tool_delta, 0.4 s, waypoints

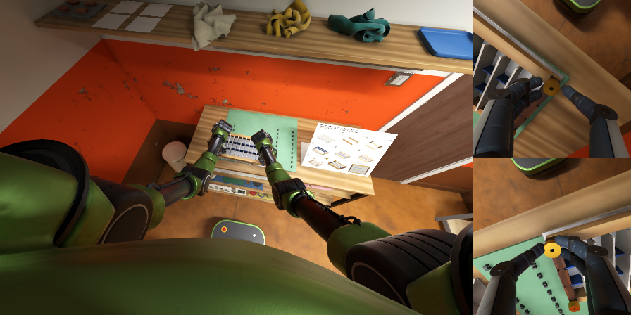R 186 903 434, -1 100 1, -90 -1 43, 17, tips 0 -19 145, 12 13 146, -12 17 147. L -114 895 503, 9 100 4, -94 10 -33, 31, tips 0 25 146, 12 -23 147, -12 -23 146. Base. Camera 1789, 0 89 46, 100 0 0

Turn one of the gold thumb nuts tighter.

R499500498501499631485t500513495i500492497m500482493 L501500499499489371499t500500500i500499500m500500500 B500500500
